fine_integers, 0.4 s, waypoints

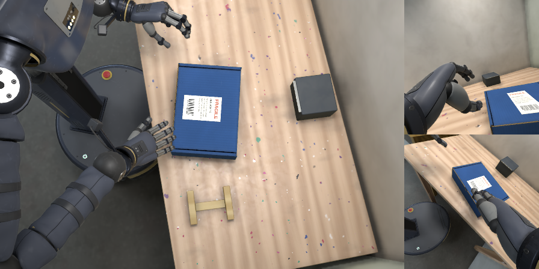R 257 -205 152, -31 7 -95, 72 67 -18, 30, tips 56 104 74, 27 144 96, 4 153 102, -18 145 98, -40 125 83. L 306 105 194, 71 -27 -65, -71 -31 -64, 60, tips 15 -9 124, 24 -84 126, 6 -84 125, -10 -41 66, -21 -39 60. Base. Camera 472 -384 1266, -4 21 -98, 98 20 1
25687,-20504,15204,-11541,-25758,855,2975,5559,10356,7450,2663,14361,9645,415,15300,10211,-1800,14476,9757,-4003,12494,8290,30588,10464,19413,-20479,16676,-11522,6032,1507,-898,12415,2401,-8426,12562,627,-8433,12525,-1002,-4054,6561,-2108,-3933,5969,0,0,0

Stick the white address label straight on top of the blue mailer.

done
